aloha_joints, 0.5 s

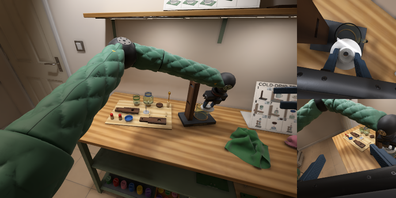R joints 32 51 -1 129 -69 69 -16, 600 -247 400, 23 93 -28, 96 -26 -7, 110. L joints 105 9 -113 83 -95 74 98, 892 -106 152, 34 15 -93, 40 -92 0, 38. Torso joints 598. Camera 149 24 600, 81 28 -52, 32 -95 -1
[1.837, 0.162, -1.977, 1.447, -1.660, 1.284, 1.717, 0.35, 0.564, 0.892, -0.020, 2.250, -1.196, 1.201, -0.286, 1.00, 0.598]

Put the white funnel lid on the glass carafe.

[1.828, 0.164, -1.977, 1.410, -1.663, 1.275, 1.682, 0.00, 0.564, 0.892, -0.021, 2.249, -1.196, 1.201, -0.287, 1.00, 0.598]
